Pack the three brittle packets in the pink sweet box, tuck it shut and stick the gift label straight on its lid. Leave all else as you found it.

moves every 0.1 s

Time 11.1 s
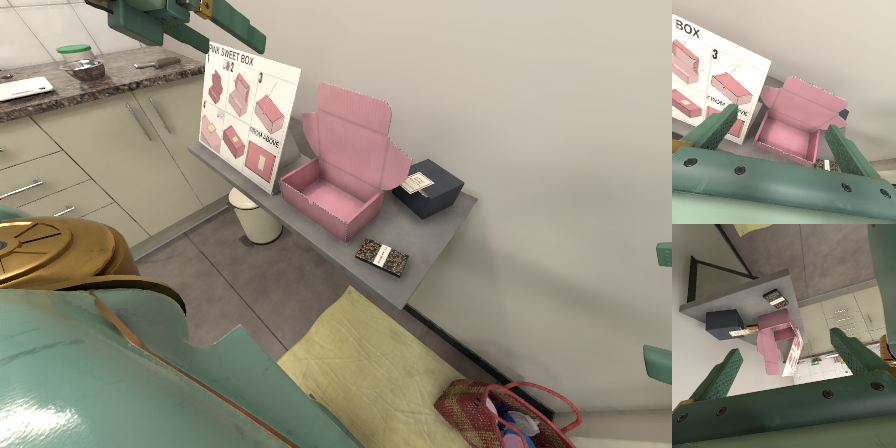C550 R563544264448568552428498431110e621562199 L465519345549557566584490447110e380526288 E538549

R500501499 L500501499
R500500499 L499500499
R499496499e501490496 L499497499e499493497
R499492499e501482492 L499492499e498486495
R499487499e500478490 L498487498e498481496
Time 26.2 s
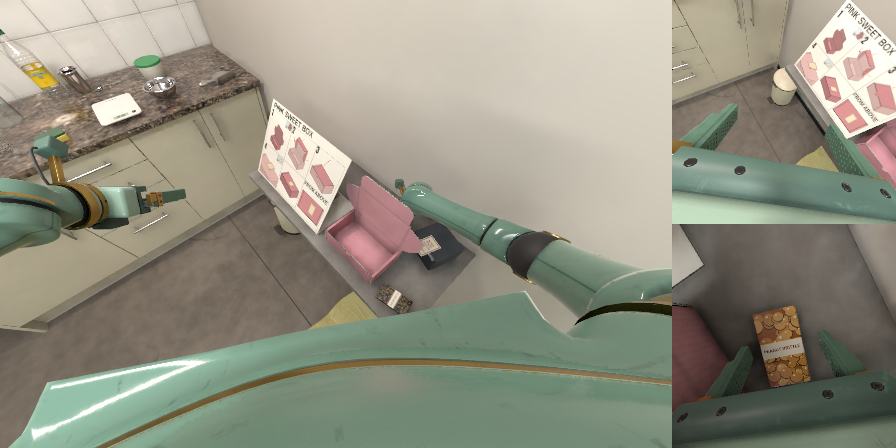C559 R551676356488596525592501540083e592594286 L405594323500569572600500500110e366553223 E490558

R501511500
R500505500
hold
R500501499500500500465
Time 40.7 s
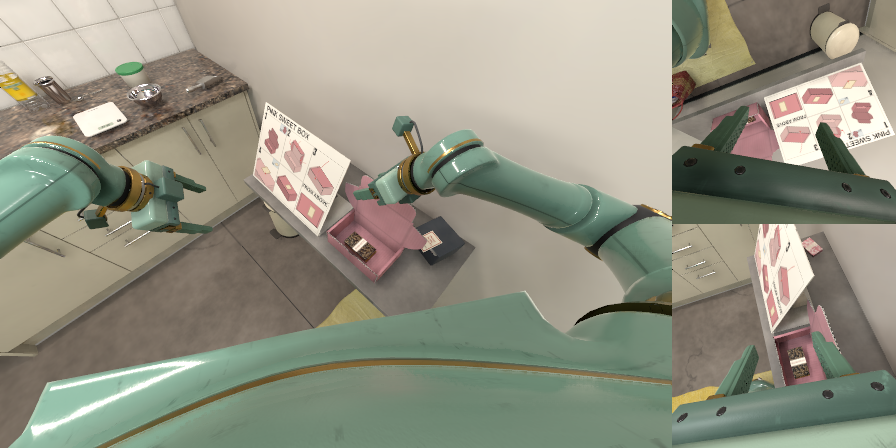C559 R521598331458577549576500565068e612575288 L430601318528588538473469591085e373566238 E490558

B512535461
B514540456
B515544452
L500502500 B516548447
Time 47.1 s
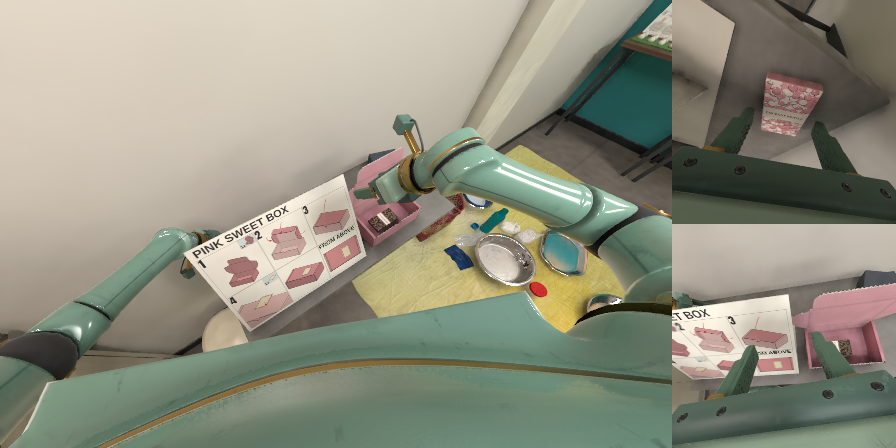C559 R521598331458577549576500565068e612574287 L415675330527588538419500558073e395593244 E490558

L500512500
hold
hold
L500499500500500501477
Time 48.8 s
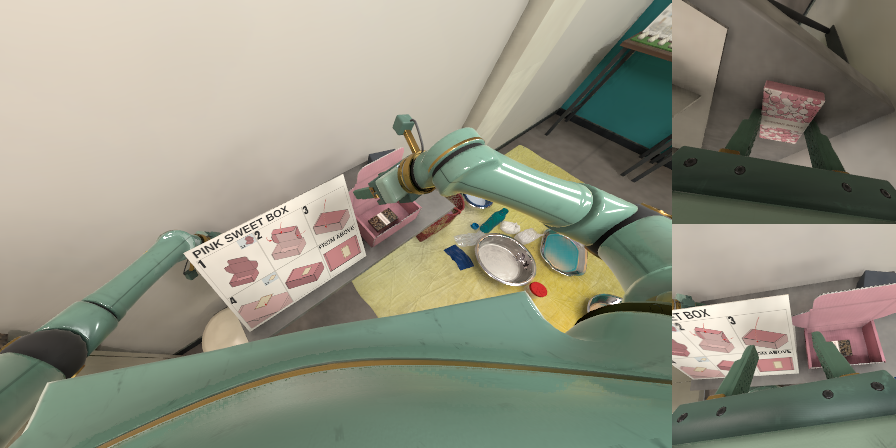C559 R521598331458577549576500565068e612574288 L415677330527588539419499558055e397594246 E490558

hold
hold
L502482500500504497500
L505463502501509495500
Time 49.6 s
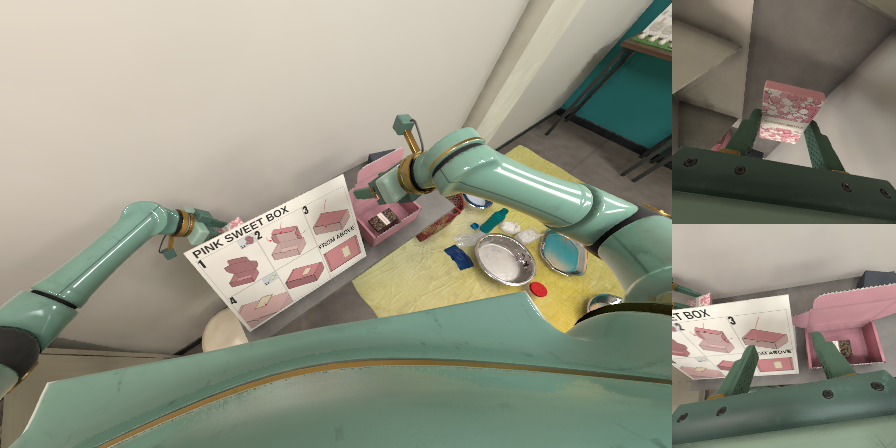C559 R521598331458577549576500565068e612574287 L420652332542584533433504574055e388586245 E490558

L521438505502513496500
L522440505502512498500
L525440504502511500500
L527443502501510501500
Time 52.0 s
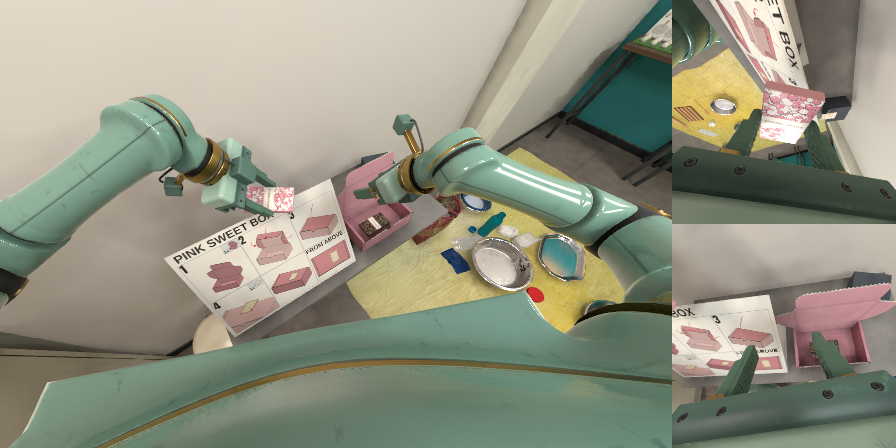C559 R521597331458577549576500565068e612574288 L468594319542588521499477597055e389567268 E490558

B510455508
B512449509
B513445509
B513441510
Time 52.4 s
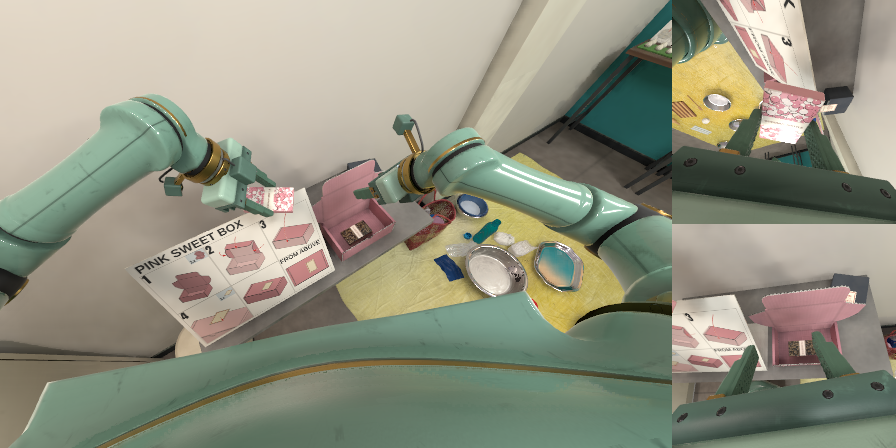C559 R521598331458577549576500565068e609574286 L468594319542588521499478597055e386567267 E490558

B513438510
B514436510
B515437511
B515436511
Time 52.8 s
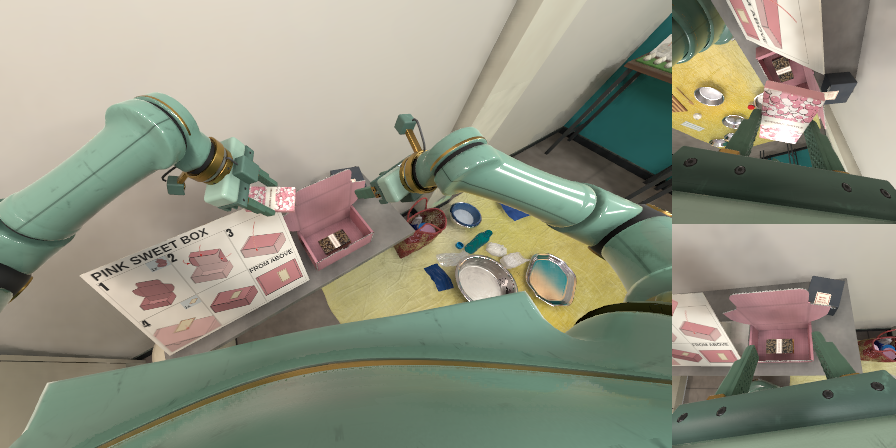C558 R523596333459576550576498565068e616574290 L470594322543588522498477597055e393568273 E490558

B514438510
B514439509
B513443509
B511448509
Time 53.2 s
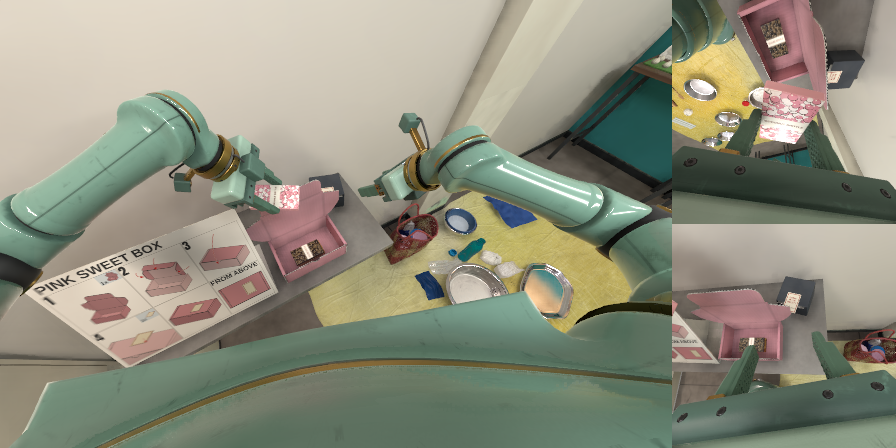C558 R524597334458576549576500565068e614573287 L471594322542588521499478597055e392568273 E490558

B510454508
B509458507
B508464506
B507470505
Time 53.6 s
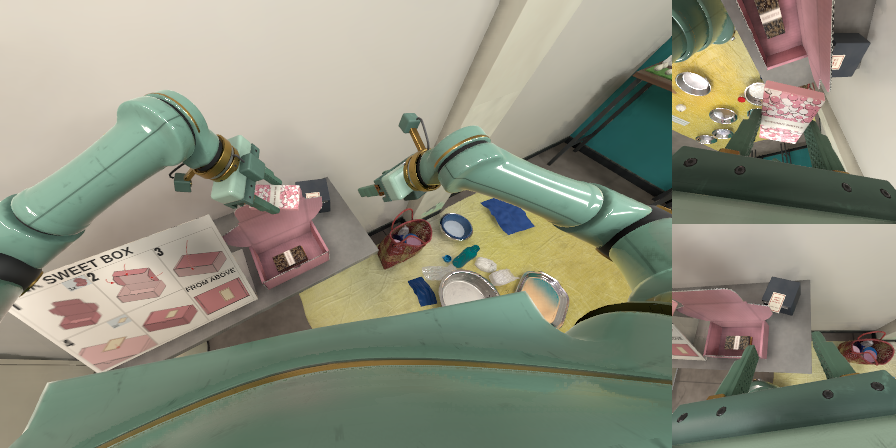C558 R524597334458576549576500565068e616573288 L471594322542588521499477597055e393568273 E490558

B505478504
B503487502
hold
hold
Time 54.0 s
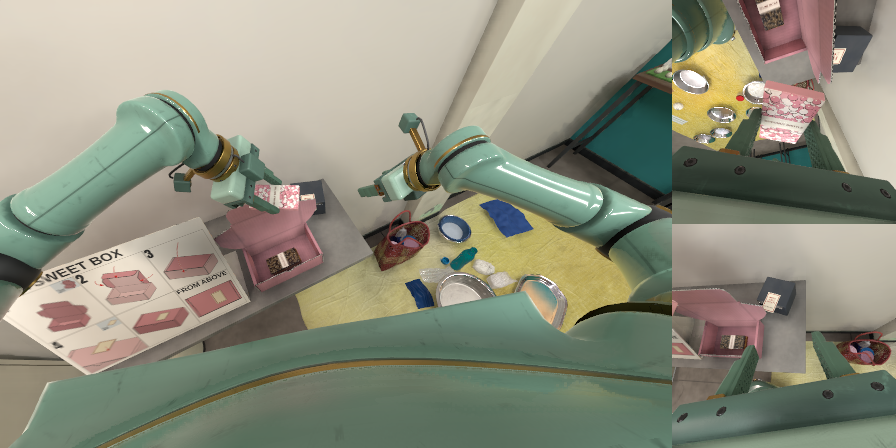C558 R524597334458576549576500565068e618573289 L471594322542588521499477597055e395568274 E490558

hold
hold
hold
R503502502 L501515502500499500500
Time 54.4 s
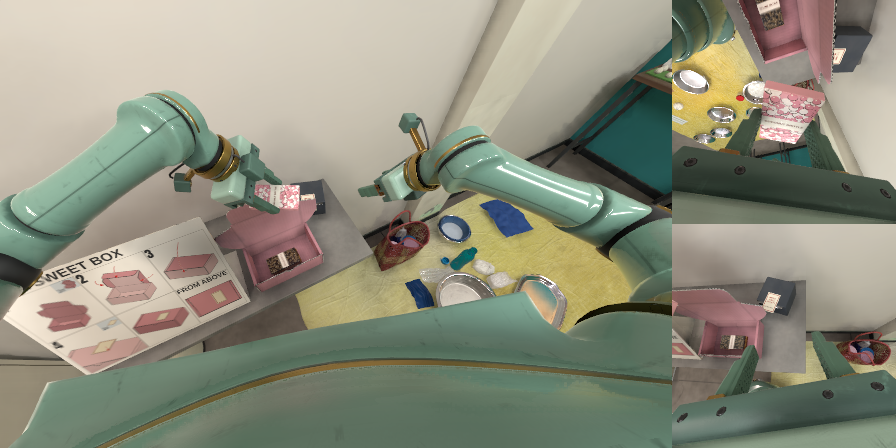C558 R524597334458576549576500565068e618573289 L471595322542588521499477597055e395568274 E490558

R502502502 L499531502499497499500
L496544502500495497500
L495550502501494496500
L496556501501493496500
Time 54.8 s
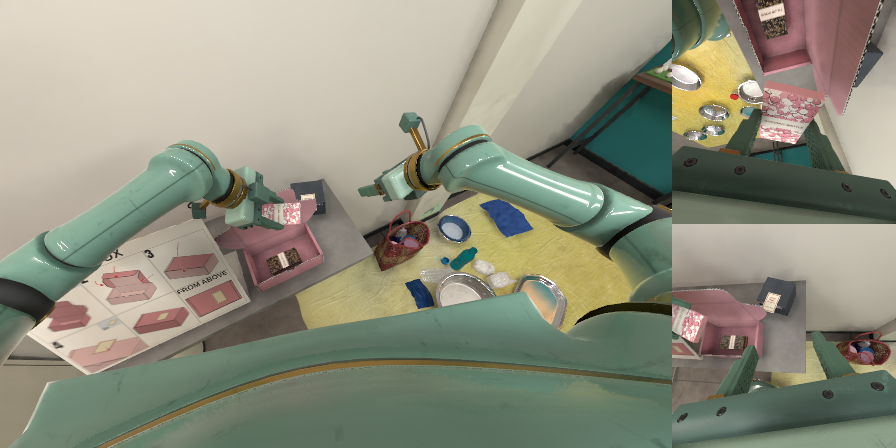C558 R524597334458576549576500565068e618573289 L470611322544587523492478597055e395578266 E490558

L498557500500491497500
L500558501497486497500
L501558503493482497500e506525471
L500557505489480497500
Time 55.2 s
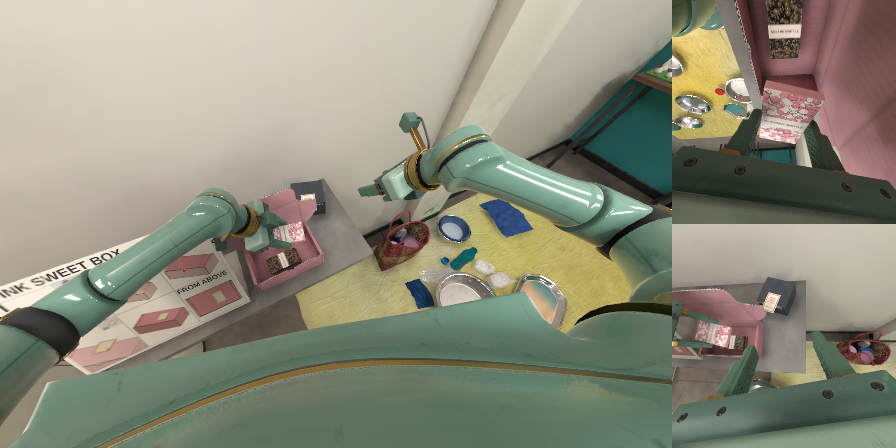C558 R524597334458576549576500565068e618573289 L469638322543586527470485594055e399590257 E490558

L499554508487482497500
L498545509489487498500
L497535508493491498500
L498521505496495499500
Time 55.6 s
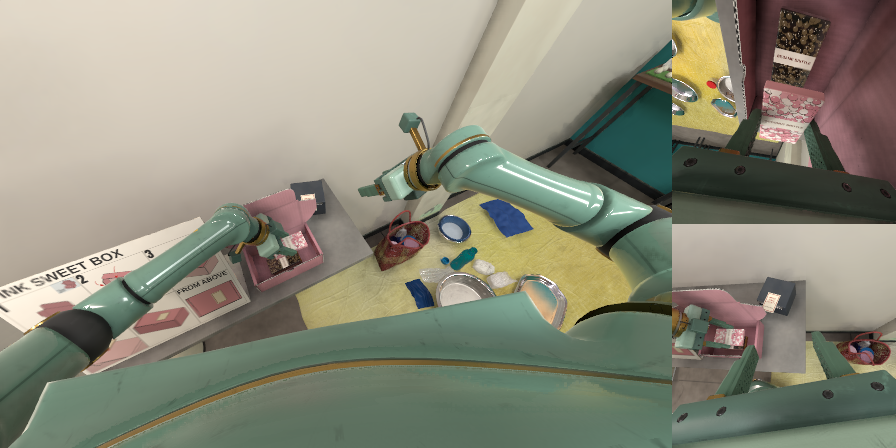C558 R524597334458576549576500565068e618573289 L468655324541588522454500589055e407595256 E490558

L499508502
hold
hold
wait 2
L502502503
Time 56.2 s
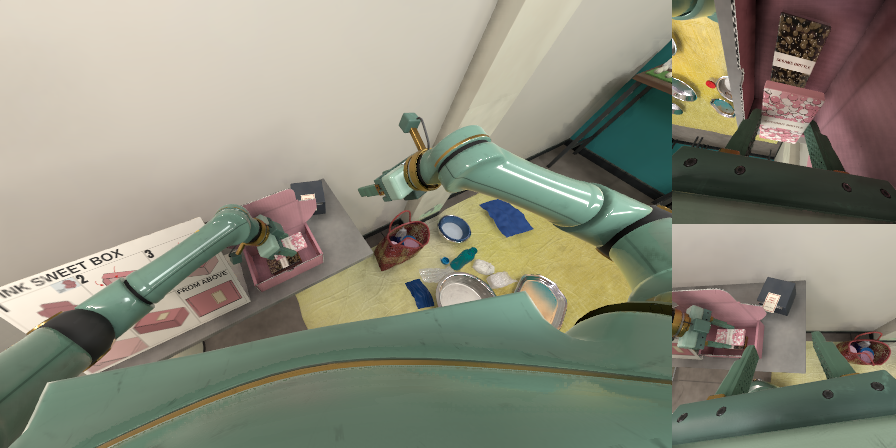C558 R524597334458576549576500565068e618573289 L468655324541589522453500588055e407596256 E490558

L502503504
hold
hold
L501503501
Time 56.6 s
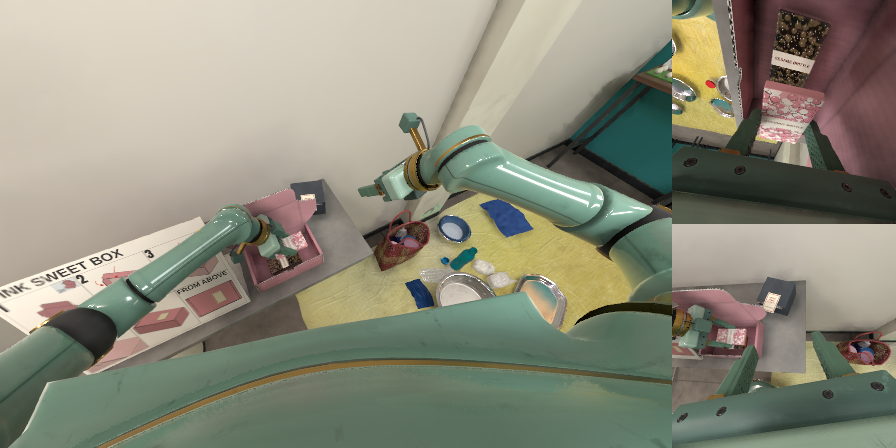C558 R524597334458576549576500565068e618573289 L468656325541589522453500588055e408596257 E490558

L499513499
L498523498500500499500
L498528499
L499528500
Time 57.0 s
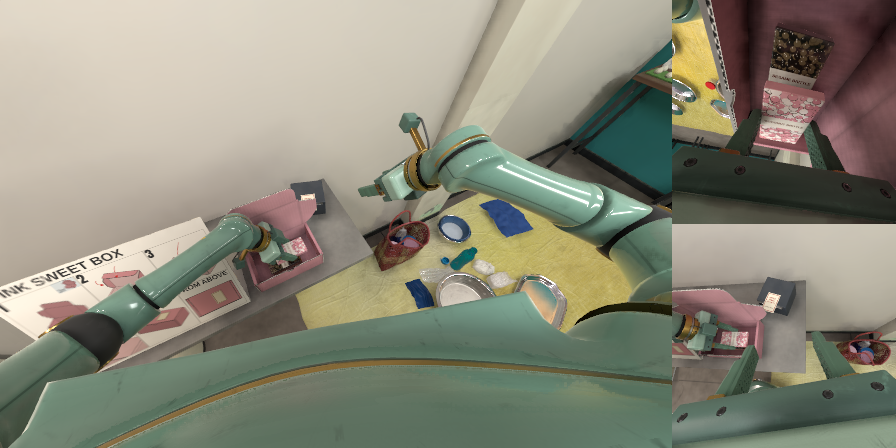C558 R524597334458576549576500565068e618573289 L467665324542588522453501589055e409598255 E490558

L500522501
L501515501500499500514
L501509501
hold
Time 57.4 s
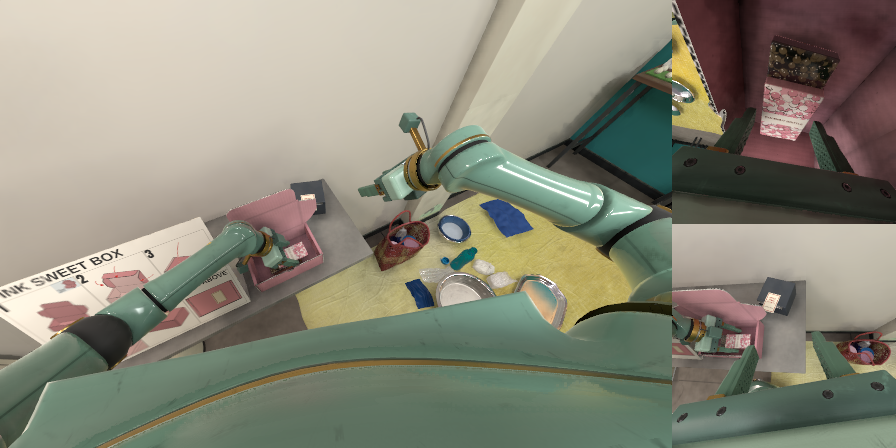C558 R524597334458576549576500565068e618573289 L467670324542588522453500588069e412599255 E490558

hold
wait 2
R495504503499496498500 L500489503506502506500
R488506505499491496500 L500475504512505511500
R483506506498488495500 L500465504517512516500
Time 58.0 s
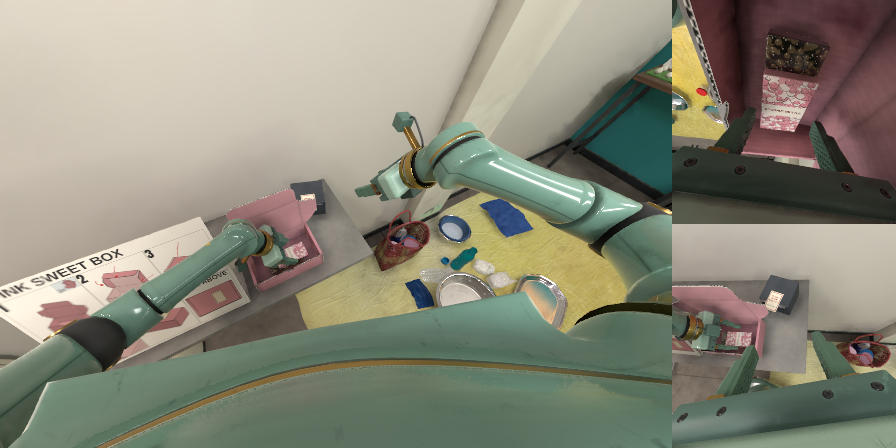C558 R522598335457578546572498570068e616574292 L467665324536589528456489589069e410599254 E490558

R479507507498486495500 L500460504520520519500
R477507508497484495500 L499457503520526520500
R475507508497482495500 L498456502518531520500
R474507508497482496500 L497457501515534520500
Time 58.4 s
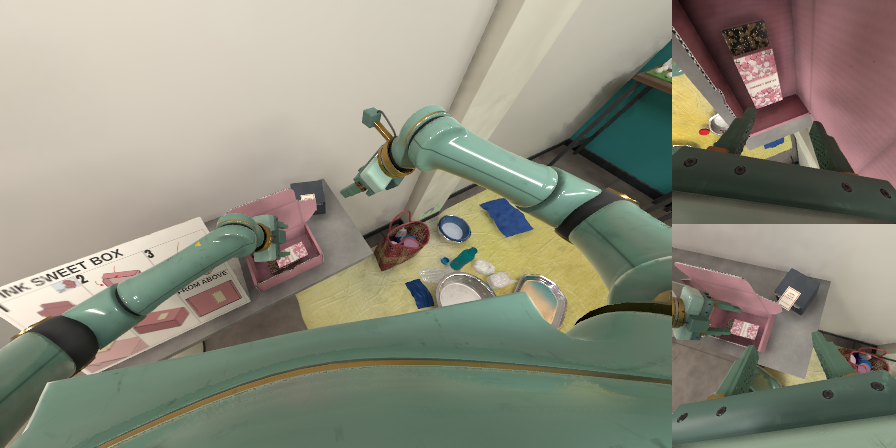C558 R511600337454583533553496585068e606575299 L466646325524587543497456590069e403594255 E490558

R474507508497482497500 L495460500512536519497
R475507508497482497500 L494462499510538518500
R475507507498482497494 L493464498509538516500
R475507506498482497500 L490466499508538515497
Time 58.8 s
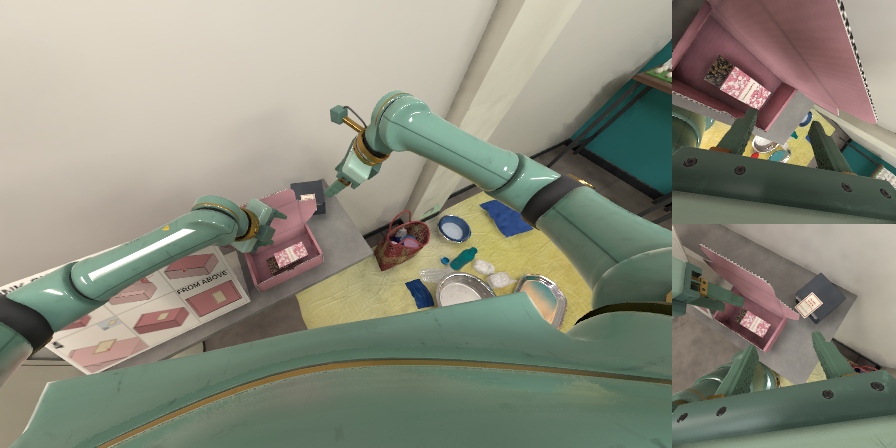C558 R501602339452585519532497595068e595575306 L463631324525586545548449571066e394582260 E490558

R476507507498482497488 L488468499508538514493e471468491
R476507507498481497500 L487471499507538514500
R476507507498481497493 L485474500507537513496
R476506507499481497500 L482478501508536512500
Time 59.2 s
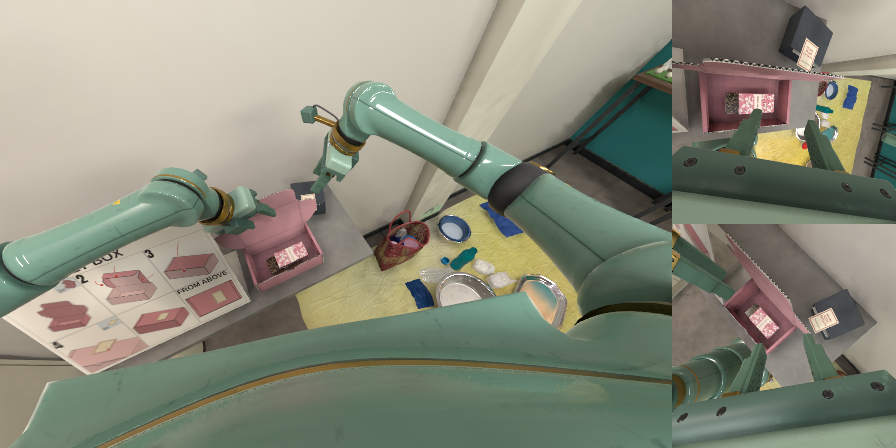C558 R489604341453588500501500600047e581573312 L457616323531587539589459522055e386570260 E490558

R476506507500481498493 L480481502508535512495
R477507506500481499500 L477485503508534512500
R478506507500481499493 L473490504508534513494
R480506507500483499500 L469498507508532515500
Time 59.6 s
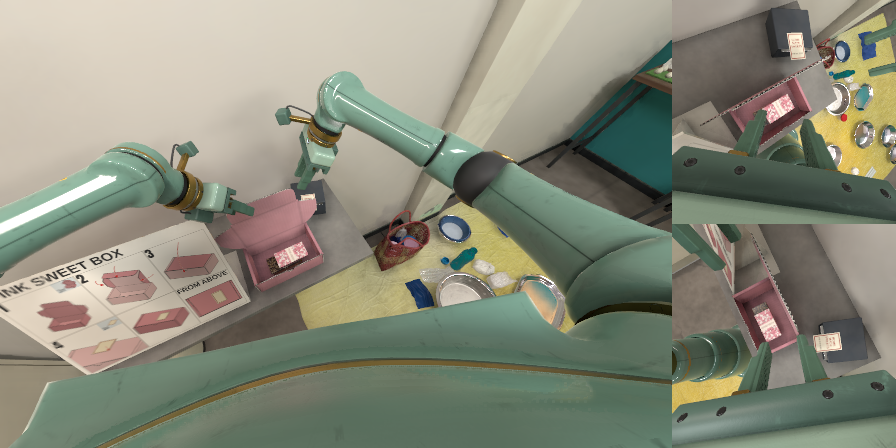C558 R480606343456589488475501597033e566570315 L448609323534588534593473476044e380562257 E490558

R481506507500486500500 L467506510508529516500
R485506505501489500500 L473516512506520514500
R489505504501491500500 L482522512505512511500
R495504503 L492516508503506506500
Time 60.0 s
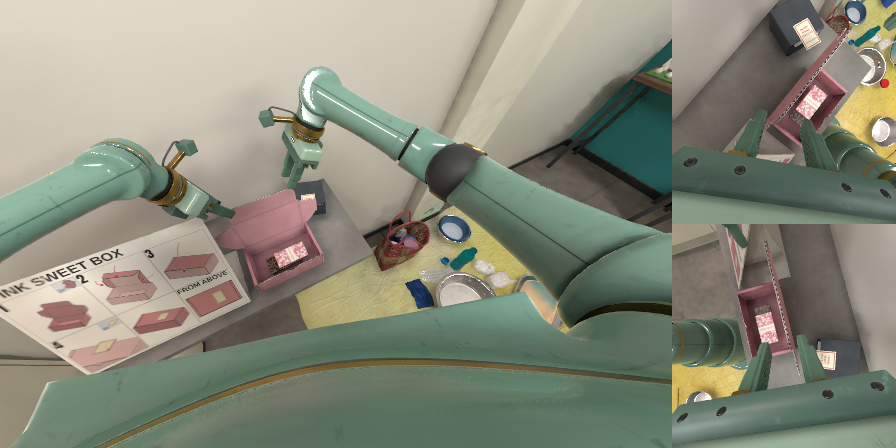C558 R473608345460589480456500590033e555568315 L435612327527591532582496442044e380561255 E490558

R499503502 L498507504
hold
R501502502500500500500
hold
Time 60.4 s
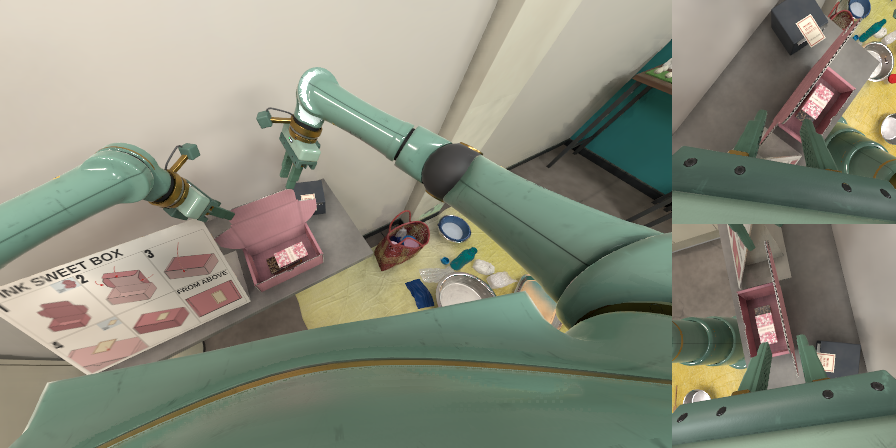C558 R471608345460589479454500589033e554568315 L434615328525591533580500439044e379562255 E490558

hold
hold
hold
R502502502
R502502503 L502501502
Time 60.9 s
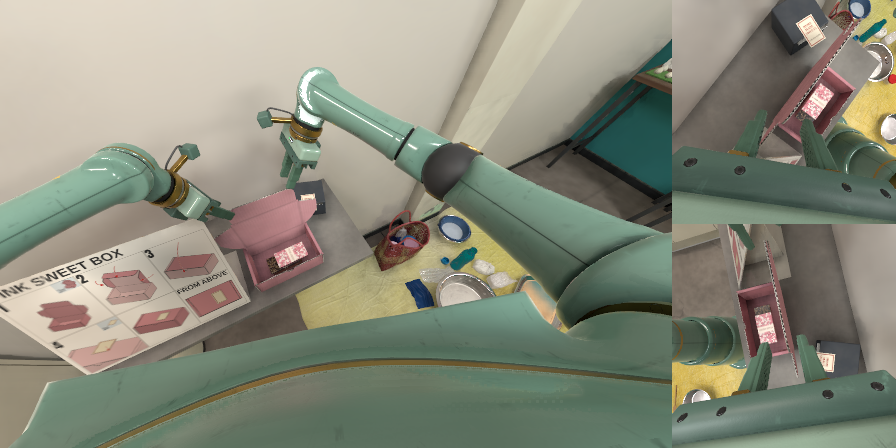C558 R471608345460589479454500589033e554567315 L434615328525591533580500440044e379562255 E490558

hold
hold
hold
R497511499500499501500
R493520497500499501494
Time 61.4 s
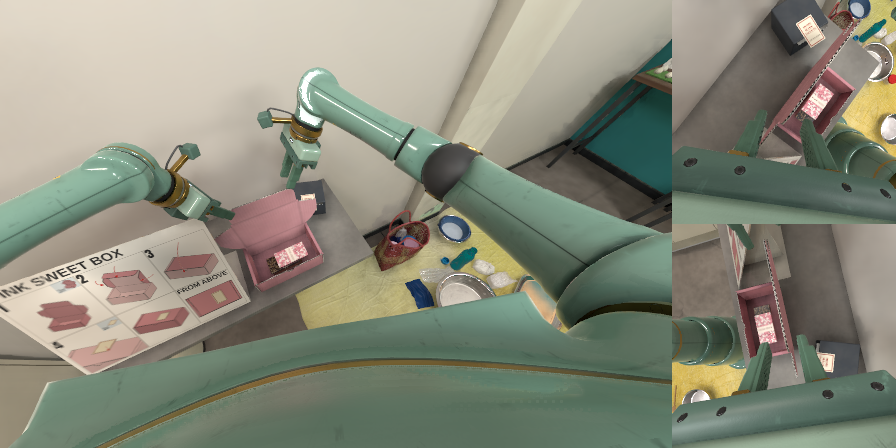C558 R471610345460589479453500588033e553568315 L434615328525591533580500440044e380562255 E490558

R491524497
R491522498500500500495
R492521497
R494519497
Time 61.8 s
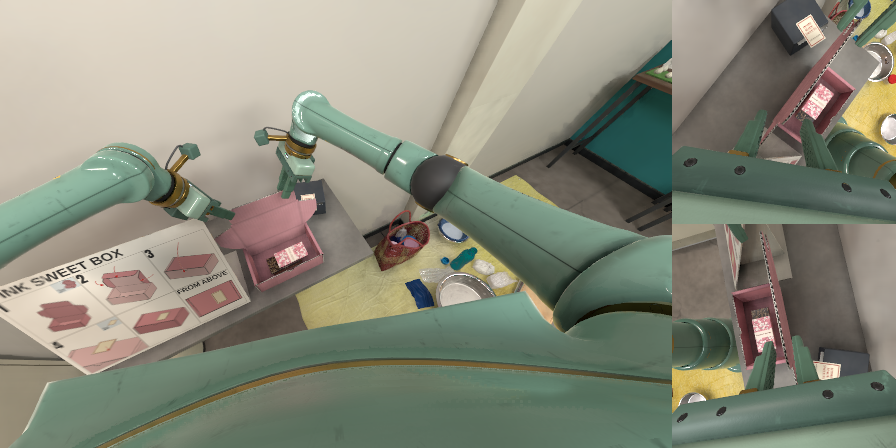C558 R467618343460589478453500588022e549572312 L434615328525591533580500440044e380562255 E490558

R496512499
hold
R501502502
R502502502500500500478
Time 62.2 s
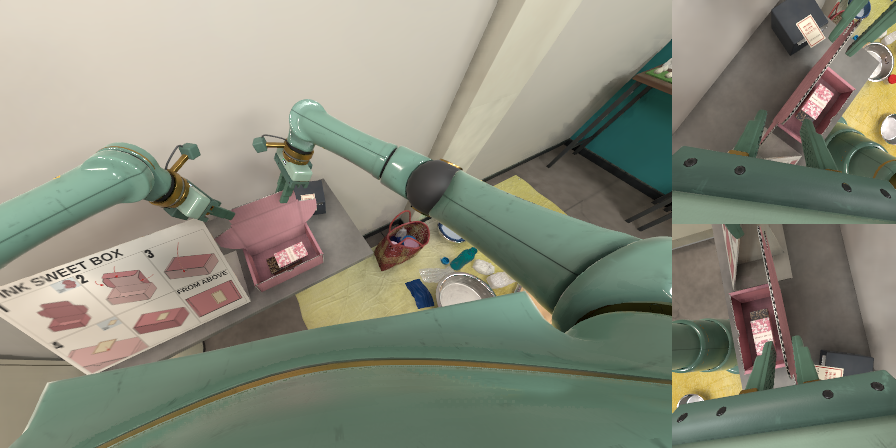C558 R466621342460589479453500588022e548573312 L434615328525591533580500440044e380562255 E490558

hold
hold
hold
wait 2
R508502506 L503504502
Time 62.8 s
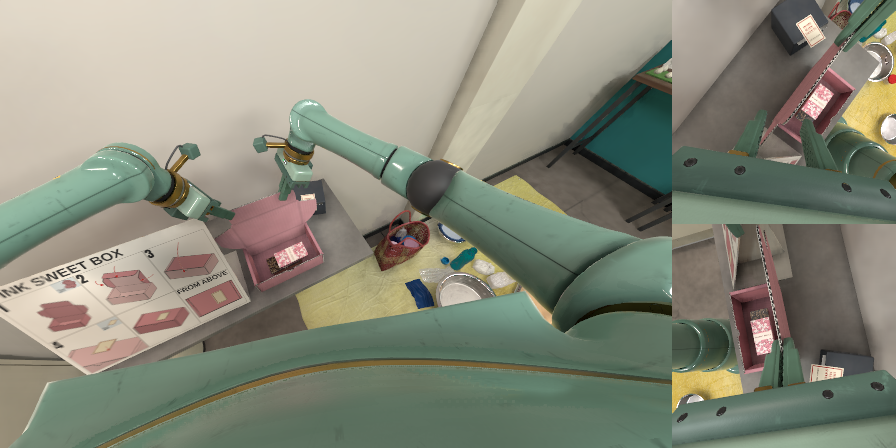C558 R466621342460589479453500588002e548573312 L434615328525591533580500440044e380562255 E490558

R516502510 L504507503499500500500
R524502514 L505509504
R528502516 L505509505
R530502517 L505511505
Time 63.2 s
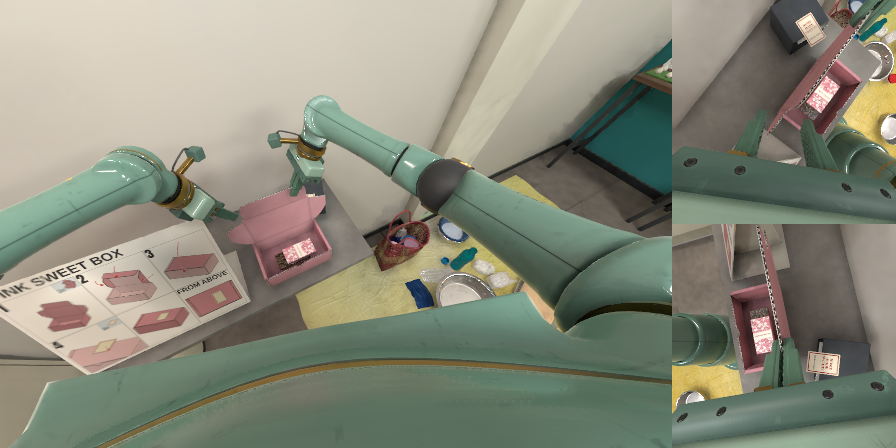C558 R474621347460589479453500588002e554573313 L435618329525591532580500440044e381563256 E490558

R529502516 L507515505
R525502515 L509521506
R520502512 L511526507
R512502508 L513531508
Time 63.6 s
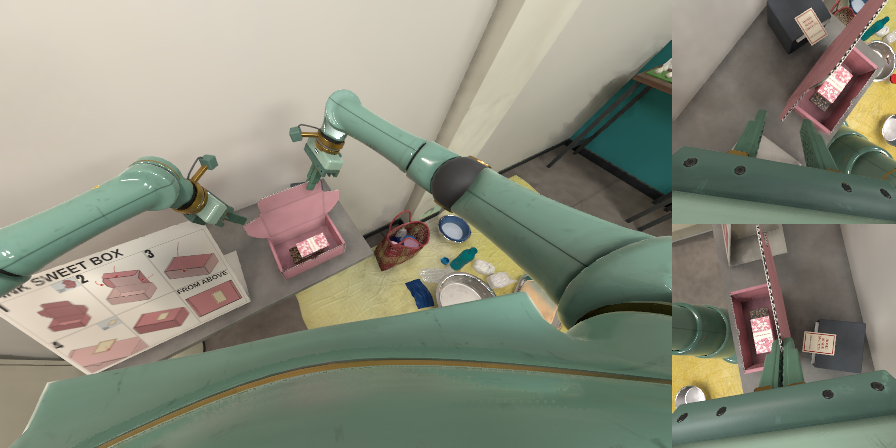C558 R485621352460589479453500588002e560573314 L438626330525591532580499440044e384568259 E490558

L514532508
L511528507
R501502502 L508521506
L508519505
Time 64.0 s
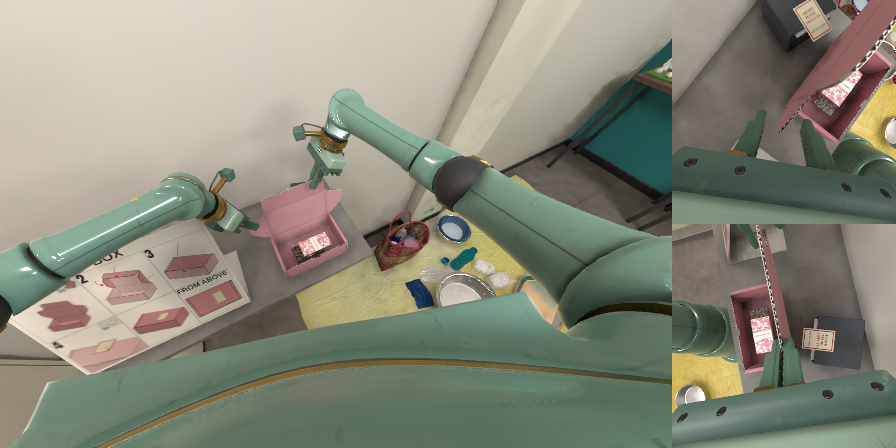C558 R486621353460589479453500588002e560573314 L442637333525591532580500439044e389574261 E490558

L509517504500500500471
L510511497
L511504492
L508503494
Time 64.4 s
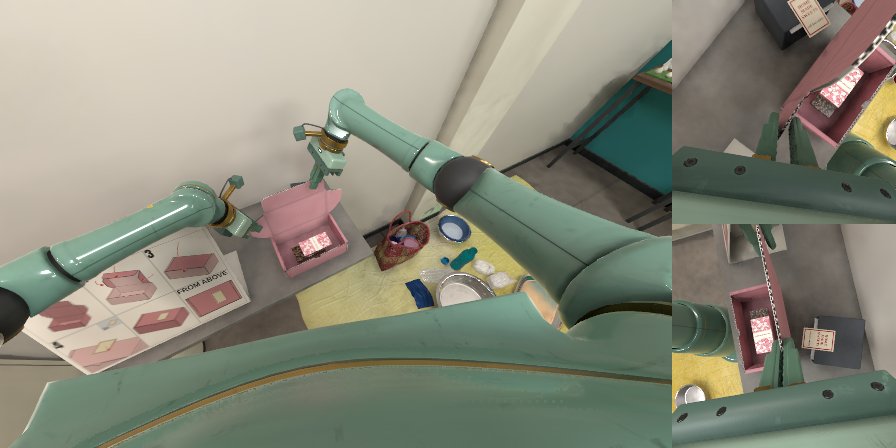C558 R486621353460589479453500588002e560573314 L446641331525591532580500439015e391577261 E490558

hold
L502502501
L502502501500500500485
hold
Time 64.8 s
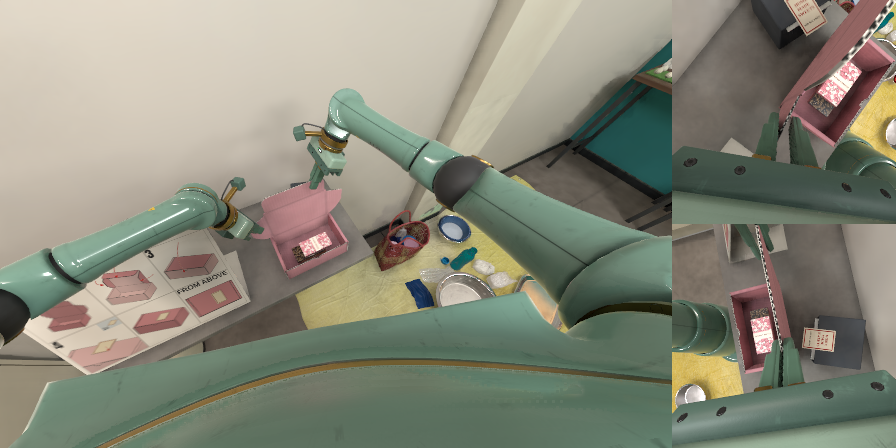C558 R486621353460589478453500588002e560572314 L447641331525591532580500439015e391577261 E490558

hold
hold
hold
R501502502 L500501502499499500500
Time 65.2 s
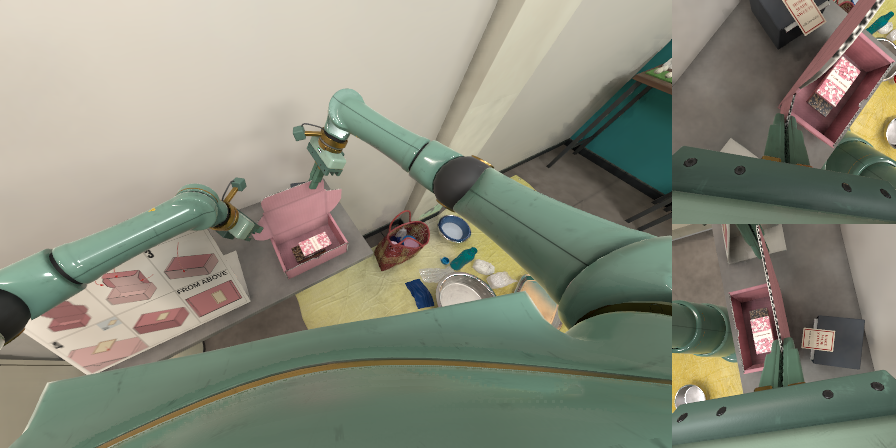C558 R486621353460589479453499588002e560573314 L447641330525591532579500439002e391577261 E490558

hold
hold
hold
R502502500506500503500
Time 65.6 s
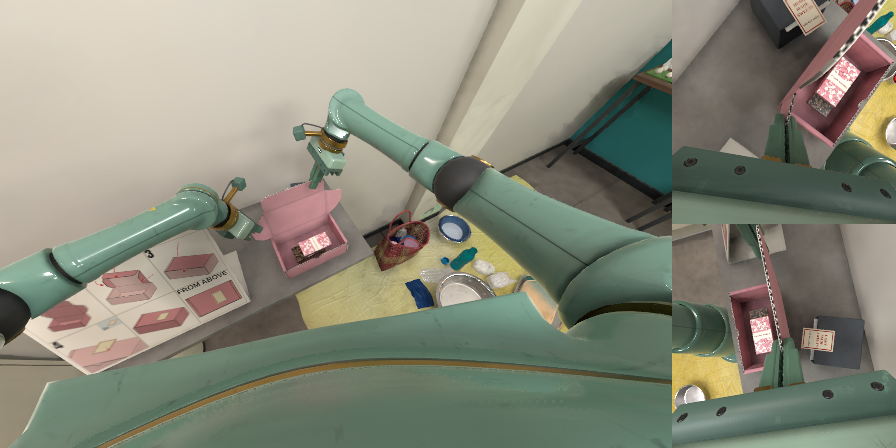C558 R486621353459589480453498588002e560573314 L447641330525591532579500439002e391577261 E490558

R503502498513500507500
R505503496519500510500
R505504495522499512500
R505505495525499514500
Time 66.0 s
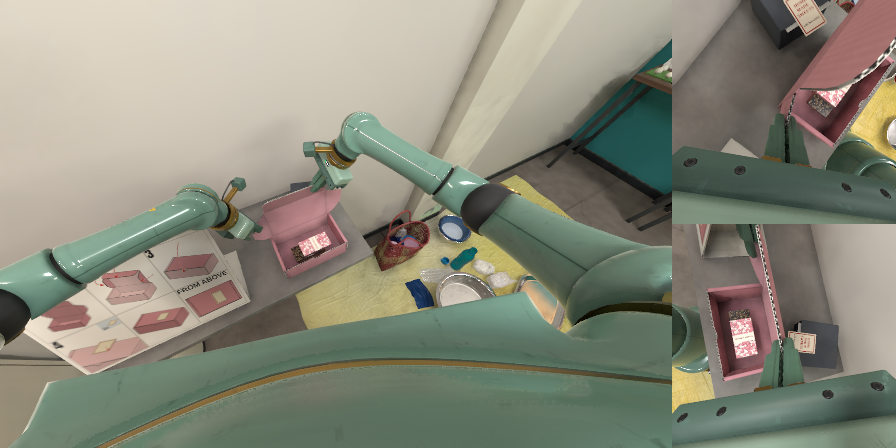C558 R487622351446584506456466583002e575582307 L447641331524591533579501439002e391577261 E490558

R505506494528499515500e530535463
R506508494531499517500
R506509494532499517500
R505510495532499517500
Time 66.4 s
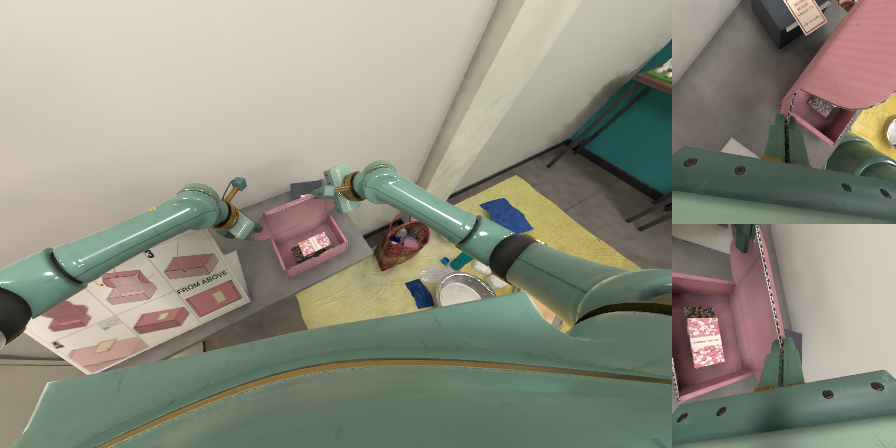C558 R488624348428558539470424558002e589596290 L447641331524592532579501439002e391577261 E490558

R504511496532499517500
R503511497532499517500
R503511498531499516500
R502511499528499514500
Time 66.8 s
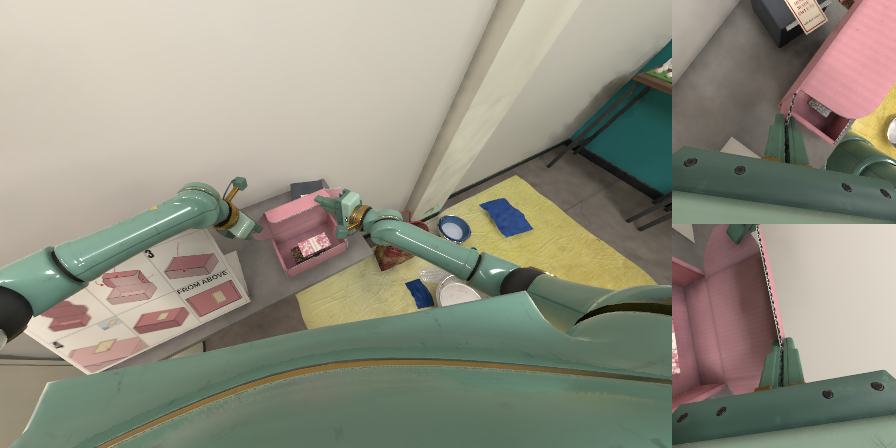C558 R489628346419521555489403521002e593603276 L447641331523592532579501439002e391577262 E490558

R501510499525500513500
R500509500522500511500
R500508500517500509528
R501505500507500504500
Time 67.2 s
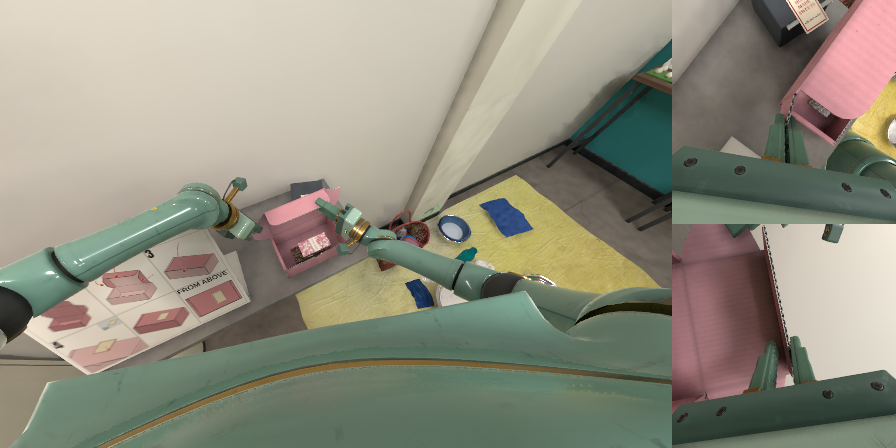C558 R489630346418488556506401488030e586606275 L447641330523592531580501439002e391577262 E490558

R502503501496501497500 L501501502
R501498502485501492500
R501496503477500488500
R501494503472500486500
